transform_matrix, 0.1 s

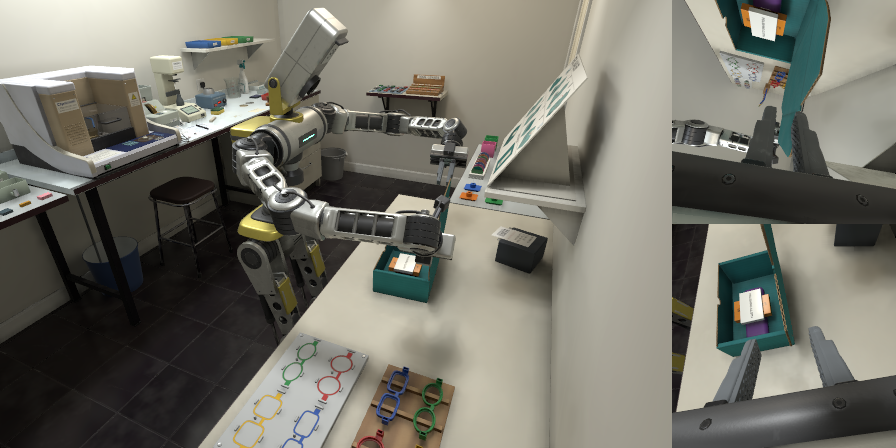R 559 -267 223, -4 76 -64, 100 5 0, 48. L 517 101 247, 4 -85 -52, 100 6 0, 17. Base. Camera 693 -1082 736, -36 80 -48, 91 41 -2
right matrix: -0.033 0.999 -0.042 0.559 0.642 0.053 0.765 -0.267 0.766 -0.002 -0.643 0.223; gripper: 0.048
left matrix: -0.033 0.998 0.045 0.517 0.518 0.055 -0.854 0.101 -0.855 -0.005 -0.519 0.247; gripper: 0.017
base: 0.000 0.000 0.000

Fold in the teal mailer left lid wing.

right matrix: -0.036 0.998 -0.043 0.559 0.643 0.056 0.764 -0.267 0.765 0.000 -0.644 0.223
left matrix: -0.023 0.999 0.050 0.552 0.404 0.055 -0.913 0.129 -0.914 -0.001 -0.405 0.213
